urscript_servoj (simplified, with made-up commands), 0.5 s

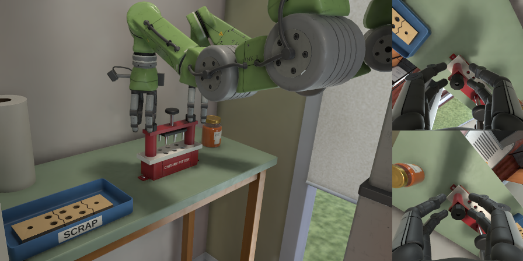R joints -25 -12 63 66 112 157 4, 449 -23 962, 0 0 -100, -69 72 0, 42, tips 18 -29 147, 18 29 147, -18 28 147, -18 -28 147. L joints -8 -23 82 50 126 140 -91, 476 146 962, 1 0 -100, 71 -71 0, 41, tips 18 29 147, 18 -28 147, -18 -28 147, -18 28 147. Torso joints 770. Base. Camera -202 660 1246, 65 -68 -33, -71 -70 6
right: servoj([-0.4440, -0.2157, 1.0949, 1.1450, 1.9605, 2.7342, 0.0692])
right: rq_move(171)
right: set_thumb([0.018, -0.029, 0.147])
right: set_index([0.018, 0.029, 0.147])
right: set_middle([-0.018, 0.028, 0.147])
right: set_ring([-0.018, -0.028, 0.147])
left: servoj([-0.1312, -0.4057, 1.4396, 0.8754, 2.1956, 2.4464, -1.5963])
left: rq_move(172)
left: set_thumb([0.018, 0.029, 0.147])
left: set_index([0.018, -0.028, 0.147])
left: set_middle([-0.018, -0.028, 0.147])
left: set_ring([-0.018, 0.028, 0.147])
set_torso([0.770])
set_base([0.000, 0.000, 0.0000])

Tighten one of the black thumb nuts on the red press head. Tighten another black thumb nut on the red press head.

right: servoj([-0.4311, -0.2341, 1.1535, 1.0829, 2.0118, 2.6749, -0.1885])
right: rq_move(176)
right: set_thumb([0.018, -0.028, 0.147])
right: set_index([0.018, 0.028, 0.147])
left: servoj([-0.1262, -0.4108, 1.4031, 0.9396, 2.1569, 2.4967, -1.3515])
left: rq_move(176)
left: set_thumb([0.019, 0.027, 0.147])
set_base([0.000, 0.000, -0.0001])
